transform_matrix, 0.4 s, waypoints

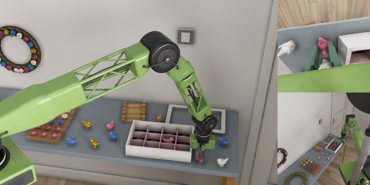R 946 -212 12, 0 0 -100, -73 68 0, 26. Base. Camera -139 -1113 1339, 51 65 -56, 78 -63 -2
matrix: -0.681 -0.732 -0.001 0.946 -0.732 0.681 -0.002 -0.212 0.002 0.000 -1.000 0.012; gripper: 0.026
base: 0.000 0.000 0.000

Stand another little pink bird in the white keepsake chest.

matrix: -0.712 -0.702 0.000 0.942 -0.702 0.712 -0.002 -0.206 0.001 -0.001 -1.000 0.080; gripper: 0.019
